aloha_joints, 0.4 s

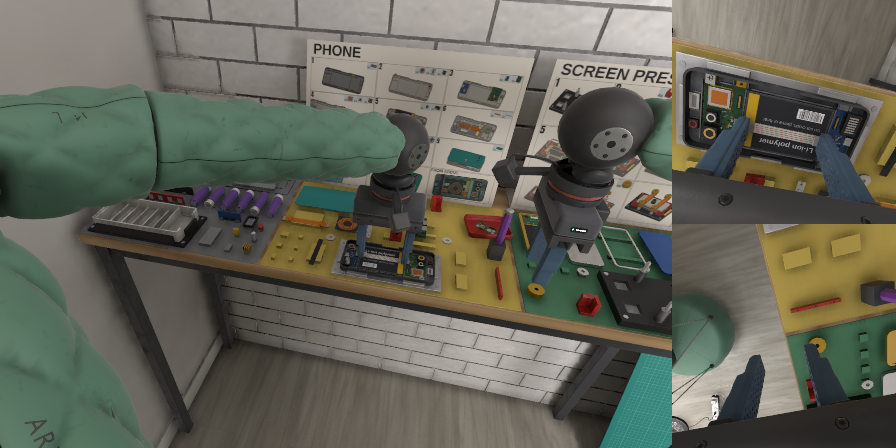R joints 106 13 -89 99 106 -92 -5, 661 167 103, 0 0 -100, 100 2 0, 40. L joints -42 124 40 110 110 -75 42, 711 393 25, 0 0 -100, -3 100 0, 66. Torso joints 442. Camera 190 362 488, 77 17 -62, 24 -97 3
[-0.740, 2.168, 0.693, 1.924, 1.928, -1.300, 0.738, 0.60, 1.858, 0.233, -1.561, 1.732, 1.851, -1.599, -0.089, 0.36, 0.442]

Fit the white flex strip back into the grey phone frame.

[-0.737, 2.167, 0.692, 1.925, 1.929, -1.301, 0.738, 0.73, 1.859, 0.234, -1.560, 1.734, 1.852, -1.599, -0.088, 0.36, 0.442]
